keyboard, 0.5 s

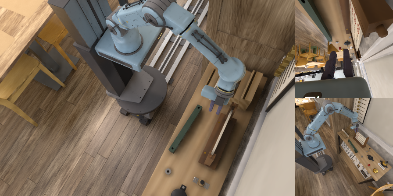R 138 948 323, -22 86 -47, 88 -4 -48, 19. Base. Camera 2021, -14 91 38, 99 15 0

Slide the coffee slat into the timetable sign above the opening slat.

> d18 f52 w97 k1 l2
